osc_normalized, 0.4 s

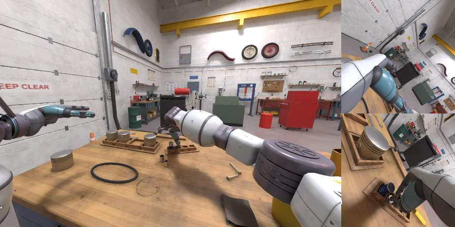R 969 185 63, 17 -30 -94, 87 49 0, 4, tips 22 41 153, 24 74 155, 9 56 79. L 599 481 327, 85 -52 -9, -52 -85 1, 119, tips 21 13 152, 30 -130 154, 6 -130 154. Camera 260 27 411, 94 28 -19, 28 -96 0

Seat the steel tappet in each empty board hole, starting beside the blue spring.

[0.001, 0.002, -0.007, 0.000, 0.000, 0.000, 1.00, 0.000, 0.000, 0.000, 0.000, 0.000, 0.000, 0.000, 0.000, 0.000, 0.000, 0.000, 0.000, 0.000, 0.000, 0.000, -1.00, 0.000, 0.000, 0.000, 0.000, 0.000, 0.000, 0.000, 0.000, 0.000]
